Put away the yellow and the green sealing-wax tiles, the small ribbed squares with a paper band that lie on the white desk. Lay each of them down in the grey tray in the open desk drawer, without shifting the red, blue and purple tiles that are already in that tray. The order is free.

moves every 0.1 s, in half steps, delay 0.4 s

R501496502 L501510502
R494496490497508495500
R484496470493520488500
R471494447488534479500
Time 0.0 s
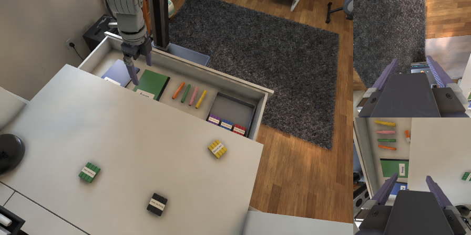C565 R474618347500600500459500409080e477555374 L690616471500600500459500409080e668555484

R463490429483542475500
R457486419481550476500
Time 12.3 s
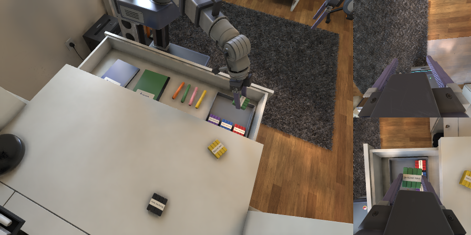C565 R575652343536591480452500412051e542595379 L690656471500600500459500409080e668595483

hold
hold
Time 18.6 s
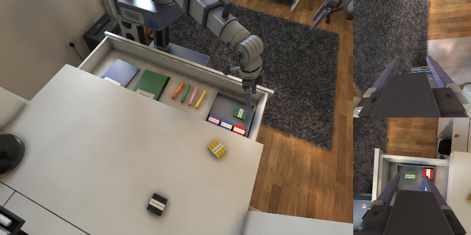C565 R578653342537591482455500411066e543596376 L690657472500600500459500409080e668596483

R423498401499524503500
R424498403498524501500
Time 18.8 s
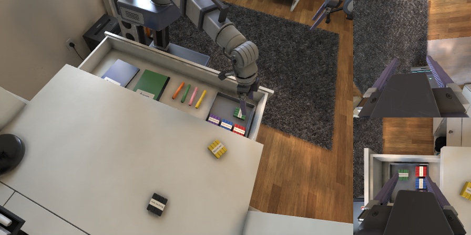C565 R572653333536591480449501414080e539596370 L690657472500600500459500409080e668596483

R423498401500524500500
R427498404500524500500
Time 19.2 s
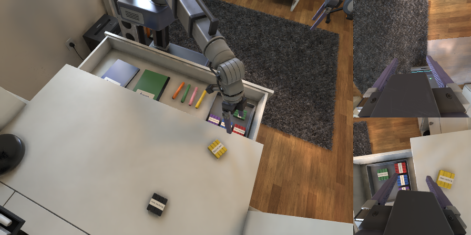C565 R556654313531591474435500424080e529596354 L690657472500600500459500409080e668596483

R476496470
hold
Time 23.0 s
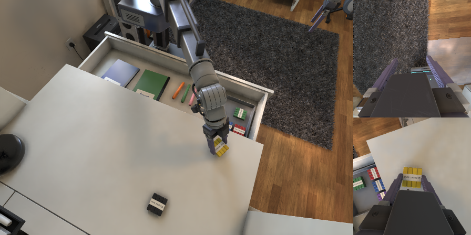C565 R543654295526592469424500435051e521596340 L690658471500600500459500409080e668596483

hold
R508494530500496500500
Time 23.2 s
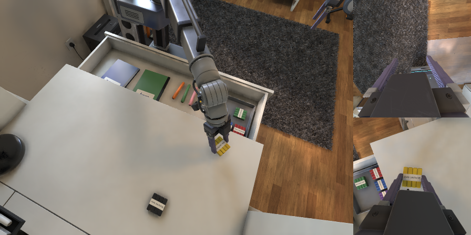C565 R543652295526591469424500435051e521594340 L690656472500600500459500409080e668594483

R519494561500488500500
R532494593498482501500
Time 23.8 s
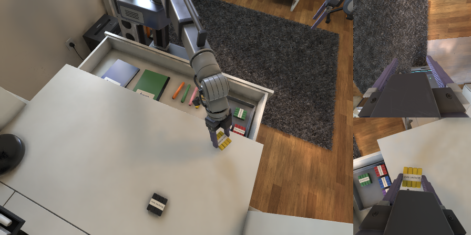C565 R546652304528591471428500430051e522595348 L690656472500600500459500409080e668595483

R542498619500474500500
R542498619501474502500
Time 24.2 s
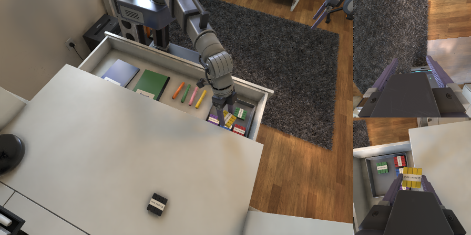C565 R554652328533591476441500419051e525595368 L690656471500600500459500409080e668595483

R524498572502484499500
R513498539
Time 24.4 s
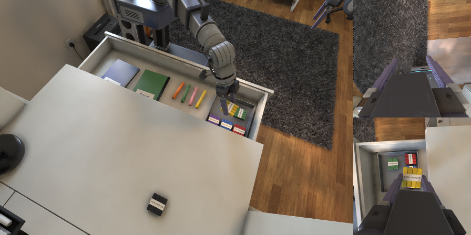C565 R558652340535591479449499414051e527595378 L690656471500600500459500409080e668595483

hold
R500498504500500500500
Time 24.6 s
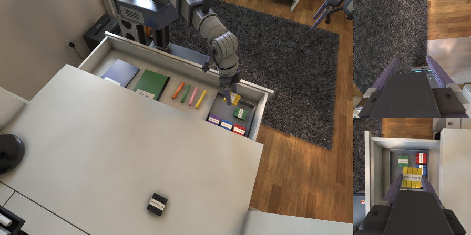C565 R562652350536591481455499411051e529595386 L690656471500600500459500409080e668595483

hold
hold
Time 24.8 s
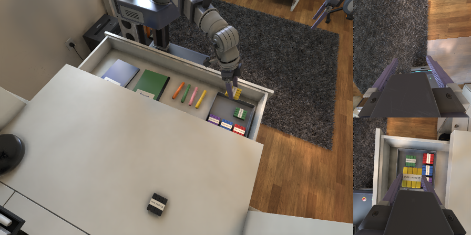C565 R563652354537591483459500409051e529595389 L690656471500600500459500409080e668595483

R501502502 L501512502
R501512502e497512488 L501520502e496512489
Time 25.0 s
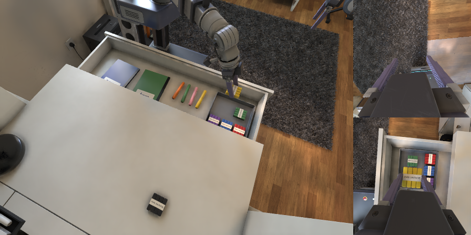C565 R563652355537591483459500409051e529595389 L690656471500600500459500409080e668595483

R501526502e497526488 L501534502e496526489
R500540500e497538488 L499550503e494538490
R501552502e499548487 L498564501e494548490
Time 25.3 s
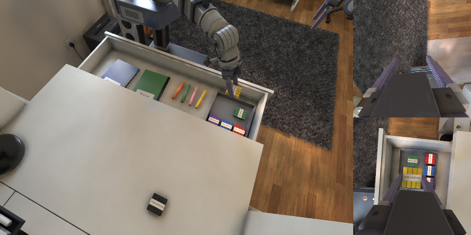C565 R563652355537591483459500409051e529595389 L690656471500600500459500409080e668595483

R501562502e504550484 L500572500e494550490
R501562502e503548485 L500572500e496548489
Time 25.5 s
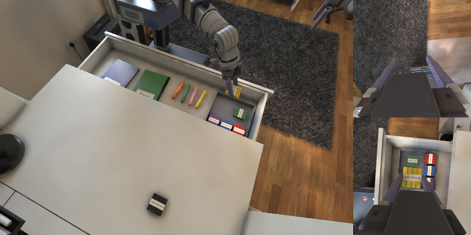C565 R563653355537591483459500409051e529597389 L690657471500600500459500409080e668597483

R500558500e499548487 L501570502e496548489
R498556501e497548488 L499570503e494548490
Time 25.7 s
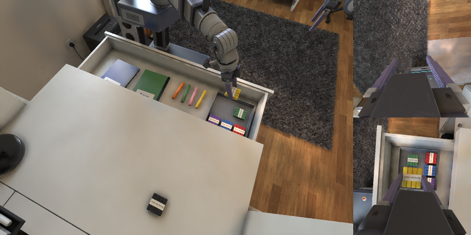C565 R563658355537591483459500409051e529602389 L690662472500600500459500409080e668602483

R499558503e498548489 L501572502e496548489
R501558502e498548489 L501572502e496548489
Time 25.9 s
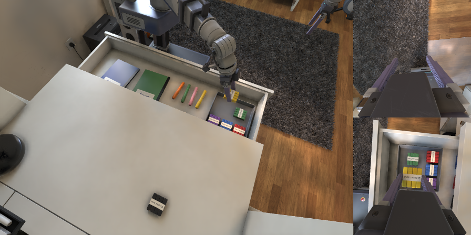C565 R564663355536592484459500409051e530607388 L690667471500600500459500409080e668607483

R501558502e498548489 L501570502e496548489
R500556500e497548488 L501570502e494548490
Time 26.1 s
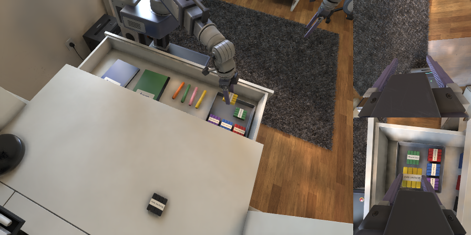C565 R563668355535592484459500409051e530612388 L690672471500600500459500409080e668612483

R499558503e498548489 L500572500e494548490
R501554502e497548490 L500566500e494548490
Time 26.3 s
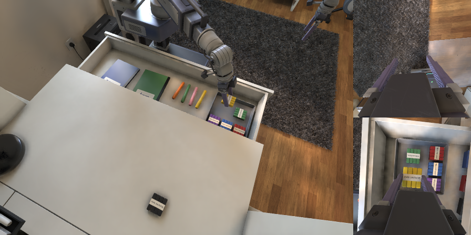C565 R563673355535592484459500409051e530617388 L690677471500600500459500409080e668617483

R501544502e491548493 L498556501e495548491
R500528500e491532493 L499542503e495532491
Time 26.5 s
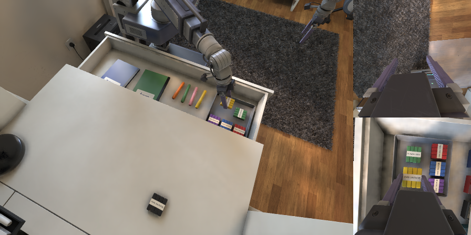C565 R563678355535592484459500409051e530622388 L690682472500600500459500409080e668622483

hold
hold
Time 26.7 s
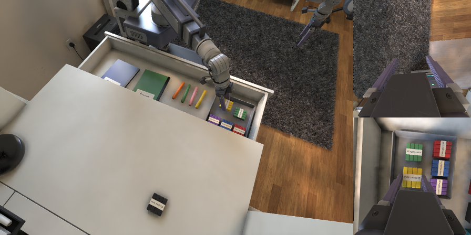C565 R563683355535592484459500409051e530627388 L690687471500600500459500409080e668627483

hold
hold
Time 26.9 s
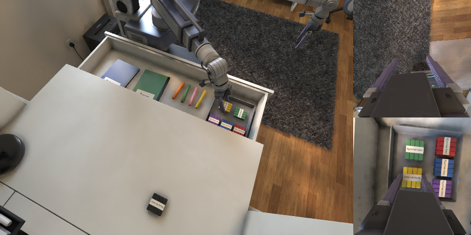C565 R563687355537592483459500409051e529631389 L690692471500600500459500409080e668631483

R501500502500500500515
hold
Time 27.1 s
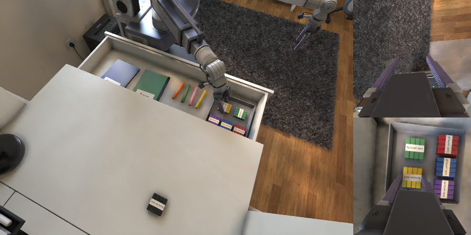C565 R563688355537591483459500409051e529631389 L690692472500600500459500409080e668631483

hold
hold
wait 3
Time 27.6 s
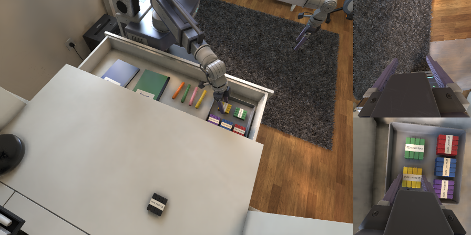C565 R563688355537591483459500409051e529631389 L690692472500600500459500409080e668631483

hold
hold
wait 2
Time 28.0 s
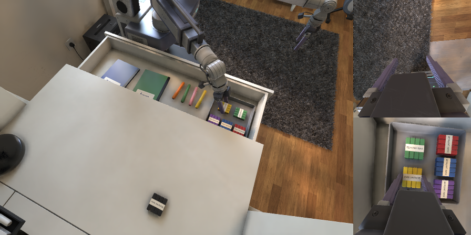C565 R563688355537591483459500409057e529631389 L690692472500600500459500409080e668631483

hold
R501496502 L501506502
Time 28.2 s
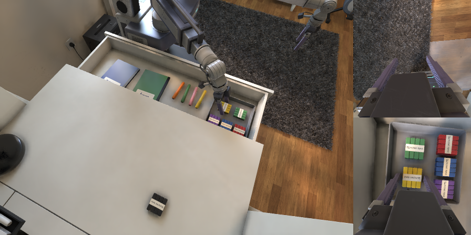C565 R563688355537591484459500409066e529631389 L690692472500600500459500409080e668631483

R501488502e498490492 L501498502e497490490
R499474503e498476492 L501484502e497476490
R499458503e495462491 L500468500e497462490
R498444501e493452492 L500454500e497452490
R500436500e491450493 L500446500e494450490
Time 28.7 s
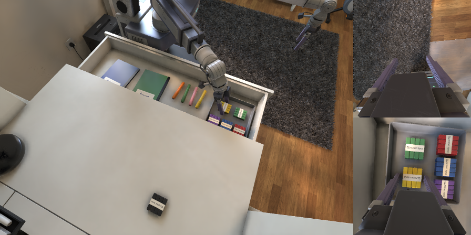C565 R564688355537591483459500409066e529630389 L690692472500600500459500409080e668630483

R501438502e491452493 L499448503e495452491
R501440502e496452493 L499448503e495452491
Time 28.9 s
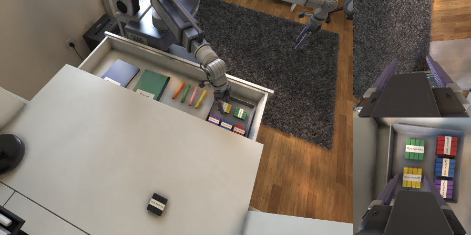C565 R563685355537591483459500409066e529627389 L690689472500600500459500409080e668627483

R501442502500500504500e497452490 L501448502e495452491
R500442500e497452490 L501448502e496452489
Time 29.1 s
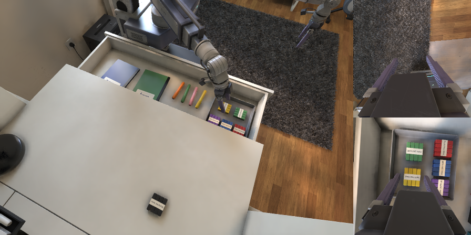C565 R563680355538591483459500409066e529621389 L690684471500600500459500409080e668621483

R501442502e497452490 L501448502e496452489
R501440502e496452489 L499448503e494452490
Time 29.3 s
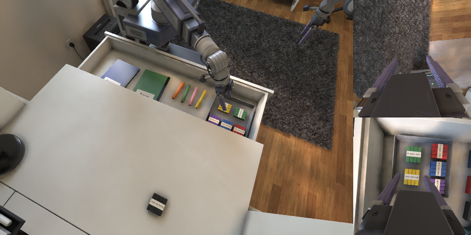C565 R563674355538591483459500409066e528616389 L690679472500600500459500409080e668616483

R501444502e496452489 L500450500e496452489
R501452502e501452486 L500460500e496452489
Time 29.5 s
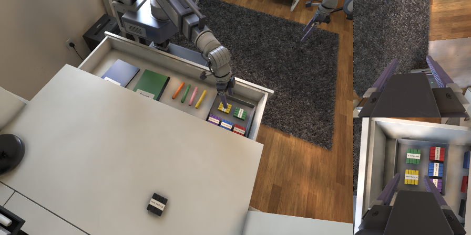C565 R563669355538591483459500409066e528611389 L690674471500600500459500409080e668611483

R501468502e503466485 L501474502e496466489
hold
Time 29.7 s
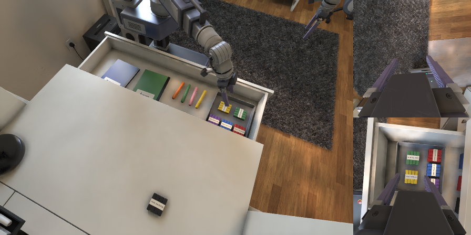C565 R563664355538591482459500409066e529606390 L690669472500600500459500409080e668606483

hold
hold
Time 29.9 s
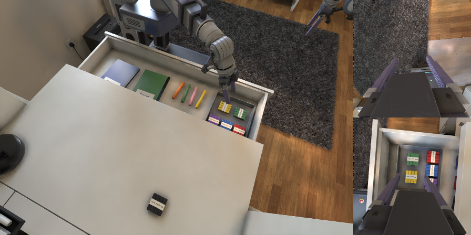C565 R563660355538591483459500409066e529601389 L690664471500600500459500409080e668601483

hold
hold
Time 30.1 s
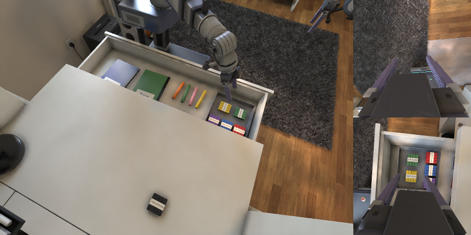C565 R563657355537592483459500409066e529599389 L690661471500600500459500409080e668599483

hold
hold
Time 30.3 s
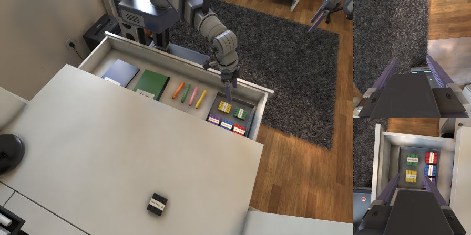C565 R563657355537592483459500409066e529600389 L690661472500600500459500409080e668600483

hold
hold
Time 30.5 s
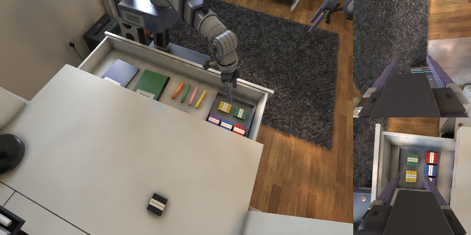C565 R563657355537592483459500409066e529600389 L690661472500600500459500409080e668600483

hold
hold
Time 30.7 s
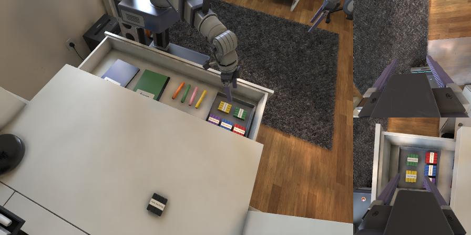C565 R563657355537592483459500409066e529600389 L690661472500600500459500409080e668600483

hold
hold
